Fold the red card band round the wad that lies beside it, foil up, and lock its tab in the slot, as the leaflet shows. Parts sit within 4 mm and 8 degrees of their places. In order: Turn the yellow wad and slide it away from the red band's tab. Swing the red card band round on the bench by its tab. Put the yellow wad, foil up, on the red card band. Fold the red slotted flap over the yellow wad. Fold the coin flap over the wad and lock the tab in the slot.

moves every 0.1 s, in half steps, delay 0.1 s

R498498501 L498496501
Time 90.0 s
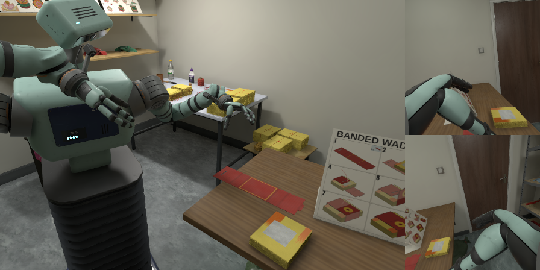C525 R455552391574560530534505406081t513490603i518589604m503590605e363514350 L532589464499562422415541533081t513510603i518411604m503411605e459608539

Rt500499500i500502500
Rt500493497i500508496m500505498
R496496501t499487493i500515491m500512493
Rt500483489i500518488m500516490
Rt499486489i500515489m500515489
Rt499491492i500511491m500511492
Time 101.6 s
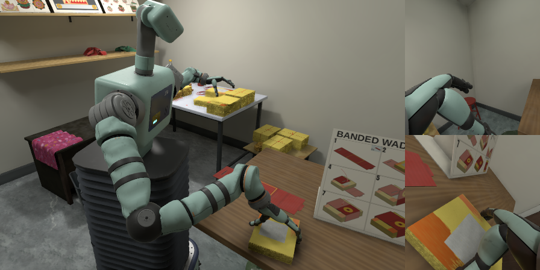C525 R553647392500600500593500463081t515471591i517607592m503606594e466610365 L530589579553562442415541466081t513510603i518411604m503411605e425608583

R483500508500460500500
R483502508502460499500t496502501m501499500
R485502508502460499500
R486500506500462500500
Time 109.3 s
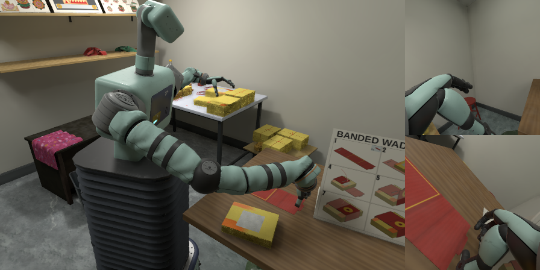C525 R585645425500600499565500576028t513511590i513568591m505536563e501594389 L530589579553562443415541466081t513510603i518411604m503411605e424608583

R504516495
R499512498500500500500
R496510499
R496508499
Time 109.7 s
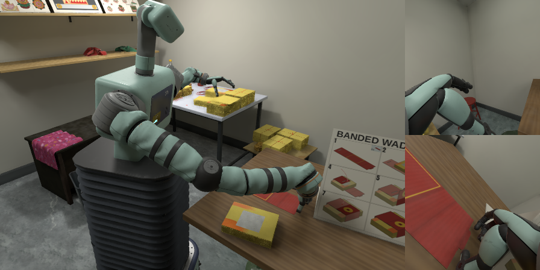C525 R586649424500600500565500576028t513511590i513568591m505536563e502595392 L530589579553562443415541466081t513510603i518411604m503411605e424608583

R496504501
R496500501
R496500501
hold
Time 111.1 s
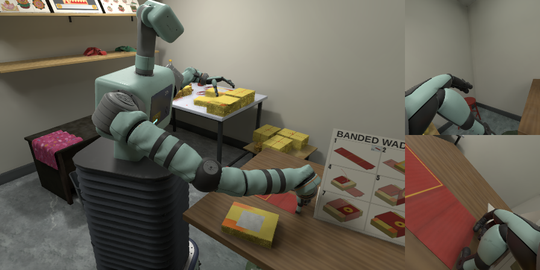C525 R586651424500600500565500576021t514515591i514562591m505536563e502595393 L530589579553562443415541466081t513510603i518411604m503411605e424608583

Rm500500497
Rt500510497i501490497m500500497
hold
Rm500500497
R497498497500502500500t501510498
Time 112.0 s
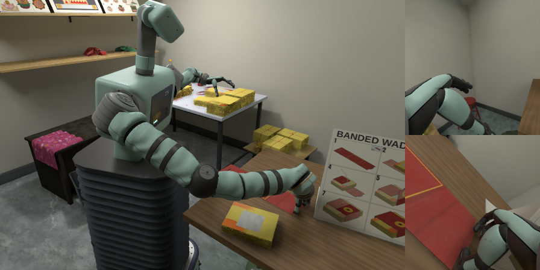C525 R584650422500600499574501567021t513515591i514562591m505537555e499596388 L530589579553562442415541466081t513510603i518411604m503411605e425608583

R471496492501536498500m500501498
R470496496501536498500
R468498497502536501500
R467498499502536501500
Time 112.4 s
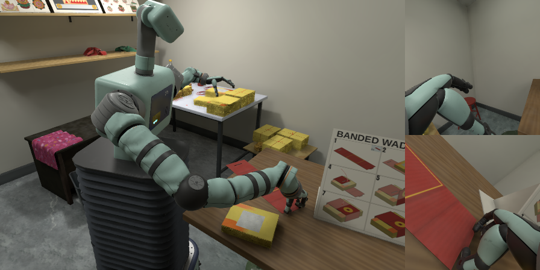C525 R578650421501600499590500544022t513515591i514562591m505538553e493598379 L530589579553562443415541466081t513510603i518411604m503411605e424608583

R466498503500536500500
R464498509500538500500
R463496513502538501500
R463498514502536501500
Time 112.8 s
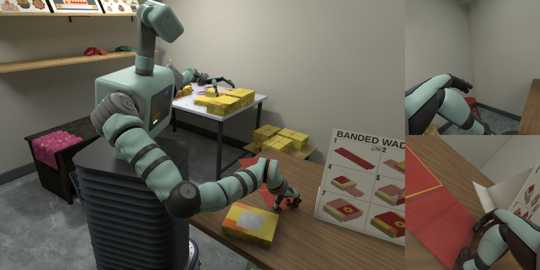C525 R570650422501600500599499517022t514515591i514562591m505538553e487601375 L530589579553562443415541466081t513510603i518411604m503411605e425608583

R462498518499536502500
R462496523499536502500
R467498522500532500500
R474498520500526500500
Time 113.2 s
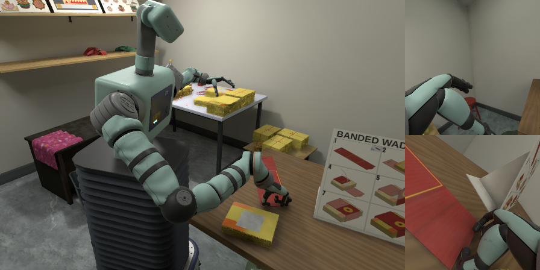C525 R563650426500600500599500490022t514515591i514562591m505538553e484607377 L530589579553562443415541466081t513510603i518411604m503411605e425608583

R481500515500518500500
R487502511500512500500t500509497i501492497
R493502504t500506498i501494499
Rt500504498i501495499
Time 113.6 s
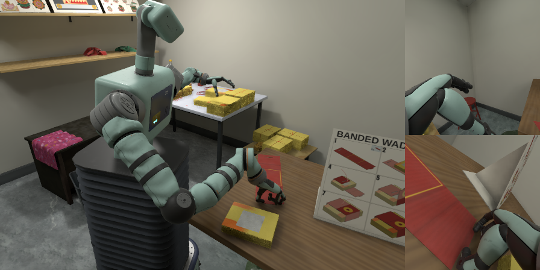C525 R559651429501600500597499477022t513515591i514562591m505538553e484611381 L530589579553562443415541466081t513510603i518411604m503411605e425608583

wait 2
Rt500502499i501497499
Rt499500500i499500500
Rt500499500i500501500
Rt500498500i500502500
Rt500497500i500503500
Rt499496500i499504500
Rt500496500i499505500
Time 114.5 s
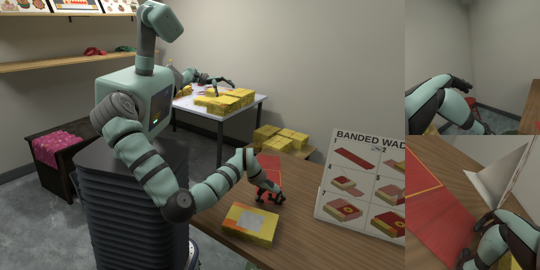C525 R559651429500600500597500477024t513514591i514563591m505538553e484611381 L530589579553562443415541466081t513510603i518411604m503411605e425608583

Rt499496500i499505500
hold
Rt499497500i500500501
Rt500498500i500499500
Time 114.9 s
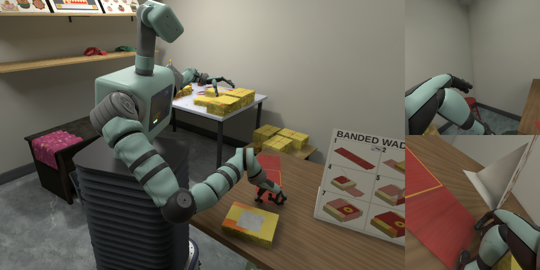C525 R559651429500600500597500477031t512509591i513569592m505538553e484611381 L530589579553562443415541466081t513510603i518411604m503411605e425608583

hold
R496496499t500501500i500498499m500499509
R496488499t501505500i501495499m500499508
R498474499500500500500t501509499i501492498m500500503
R498460499t501501500i500502501m500500503
R498446499i499504501
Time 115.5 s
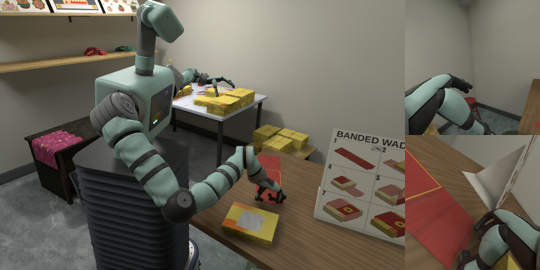C525 R559648429500600500597500477024t513513591i514563590m505537560e484611381 L530589579553562443415541466081t513510603i518411604m503411605e425608583

R498432499t500496500m500500503e518474495
R499426498e521468493
R499424498
R498442499
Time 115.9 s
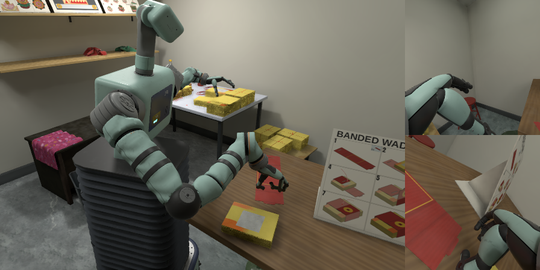C525 R559635429500600500597500477028t513511591i513567591m505536562e487606379 L530589579553562443415541466081t513510603i518411604m503411605e425608583

R498472499
hold
hold
hold
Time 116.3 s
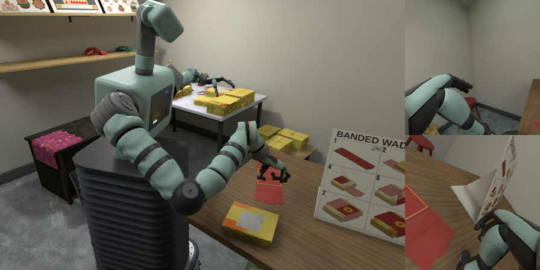C525 R559628429500600500597500477028t513511591i513567591m505537562e489603379 L530589579553562443415541466081t513510603i518411604m503411605e425608583

Lm500501500
Li498500500m500513500
Li497500500m500540488
Li496500500m501546471
Li497500500m502535461
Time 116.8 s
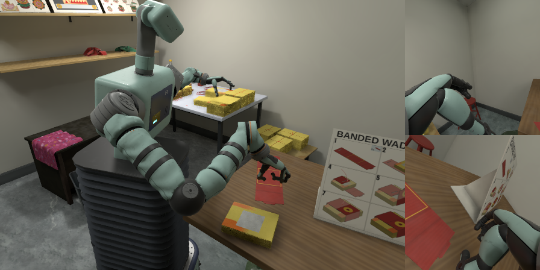C525 R559628429500600500597500477028t513511591i513567591m505537562e489603379 L530589579553562443415541466073t513510603i516411604m503439600e425608583

R498496499 Lm502515469
Li499500500
hold
hold
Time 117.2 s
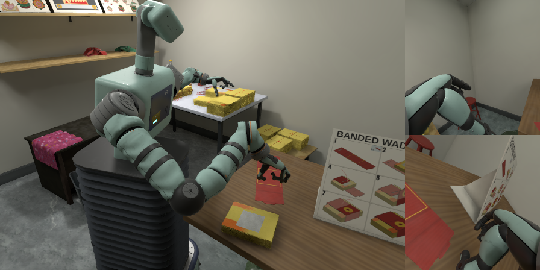C525 R559627430500600500597500477028t513511591i513567591m505537562e490603379 L530589579553562443415541466061t513510603i513411604m505463563e425608583

R492498483502502499500t500495503i500506504 L537508487505514495500t500496501i500504501
R488500470505504497500t500490509i500511511 L577520476511528491500
R489500464507504498500t500488512i500510512 L591524463511530491500t500495501i500504501
R487500465507504498500 L588524452511528491500t500495501i500504501e603532517
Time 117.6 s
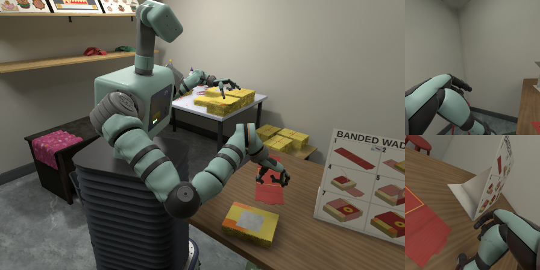C525 R558628426501600502597499476039t513504597i513576600m505537562e487603377 L541592576548563438414546479055t513507604i513415605m505463563e434611587

R485498465507504498500t500496505i500503503 L583524442511524491500t500489502i500511502m500500499e603532504
R483498464507504498500t500499502 L578522437508522492500t500498500i500503500
R483498464507504498500 L573520431508520492500t500496501i500504501
R483498466507504498500 L569520424508520492500t500486501i500513501m500500498
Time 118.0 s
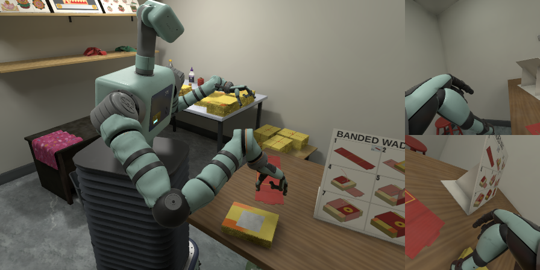C525 R555628418503600508596499473048t513498604i513581605m505537562e481604370 L559599563540564434415552499045t513500605i513422606m505463562e456617589

R483498466507504498500 L565520418508518494500t500500499i499500500m500500501e585520478
R483498466507504498500 L561518415506516493500t500494500i500507500m500500499
R483498466504504499500 L552516411506516493500t501488500i501513499m500500497
R482498468504504499500 L545516405508516494500t500507498i500492498m500500501
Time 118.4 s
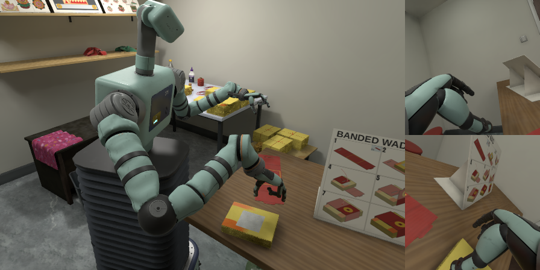C525 R552628411505599512595499470048t513498604i513581605m505537562e473604365 L574604545534566432418556514035t513494606i513429607m505463561e474621585

R480496467507504498500 L542514404505516495500
R480498467507504498500 L540514403505516495500e569514453
R480496469505504497500 L533512399506516493500e563514447
R480496469505502497500 L523510394506516493500e556512447
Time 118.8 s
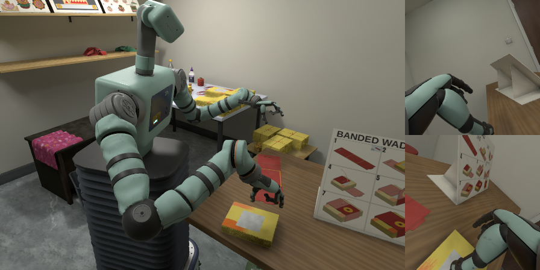C525 R548628404507598517594499467048t513498604i513581605m505537562e466603360 L583608524528568432423558526047t513501604i513420605m505463562e489624577

R478496469504502499500 L518508393506516493500e553508446
R475496470504504499500 L513508394506516493500e551506444
R477496471507504498500 L507506394508518494500e545504442
R477496473507504498500 L501506394507518496500e543502442
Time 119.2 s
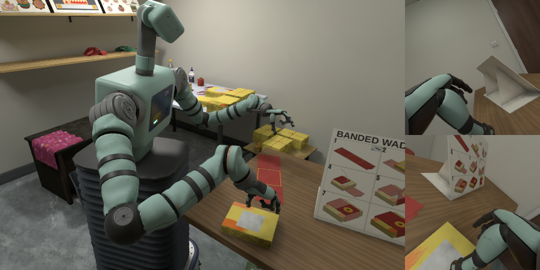C525 R544628397509598520593499464048t513498604i513581605m505537562e458602356 L588610500522570432430560539048t513502604i513419605m505463563e500626566

R477494473505504497500 L497504393505518495500e540500440
R477494473504502499500 L493504392506518493500e536498439
R474494474504502499500 L486504394507520491500e531496440
R472494475505504497500 L480504395507522491500e529494442
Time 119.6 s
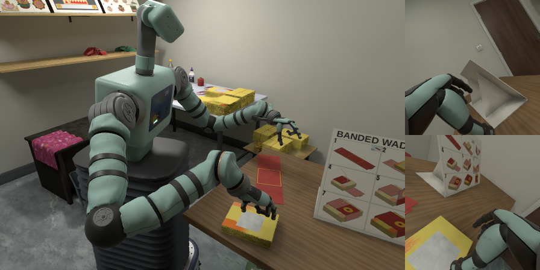C525 R539627391511596524593499462048t513498604i513581605m505537562e450599352 L587612477516572433439561551048t513502604i513419605m505463563e509626553

R472494475505504497500 L473502395508522494500e529492440
R474494476506504500500 L469502398508522494500
R473494478506504500500 L464504400508524492500
R472494480505502497500 L456502405509526490500
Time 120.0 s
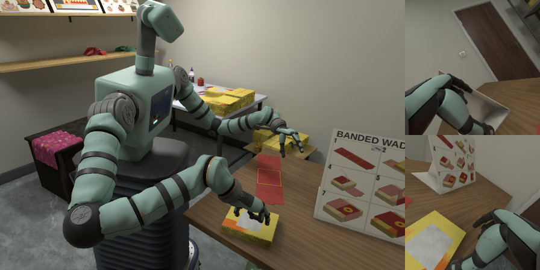C525 R533626385513595528591500459048t513498604i513581605m505537562e441596350 L581614454508576435452560564048t513502604i513419605m505463563e515624541

R474494482504502499500 L449502409509528490500
R477498485504502499500 L444504411511530491500e516484442
R487506494 L442506419511532489500e514482444
R498512501 L438506426511534489500e517478453
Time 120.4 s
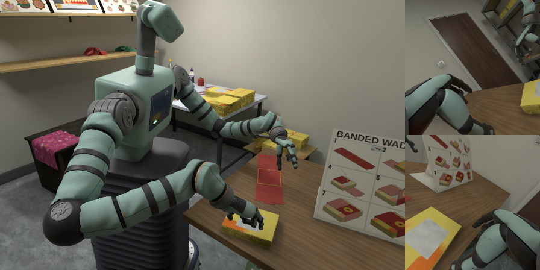C525 R528626382514594531591500458048t513498604i513581605m505537562e433593348 L570616433501581441473557577048t513502604i513419605m505463563e519621529

R500516506 L438506439511534489500e525470470
R500516508 L439508450511534489500e526468474
R500514506 L440508460511534489500e524470474
R501516504 L441508467511534491500e525466478
